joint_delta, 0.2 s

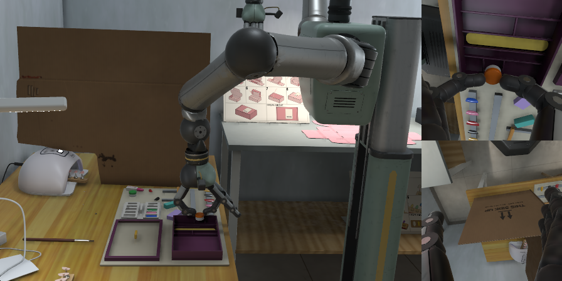R joints 10 135 42 138 -72 65 75, 279 -250 433, 0 0 -100, 0 100 0, 126, tips 0 -75 145, 23 74 147, 0 74 147, -23 74 147. L joints 102 47 -126 117 -64 0 -19, 422 249 38, -8 -1 -100, 99 8 -8, 16, tips 0 19 129, 23 -97 134, 0 -15 130, -23 -91 138. Torso joints 679. Base. Camera 385 1426 565, 1 -96 -27, -100 -2 3

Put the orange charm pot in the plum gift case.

R501501500498498502497500 L482503506496506484494485t500498499i500500500m500503499r500500500 T499 B500500500
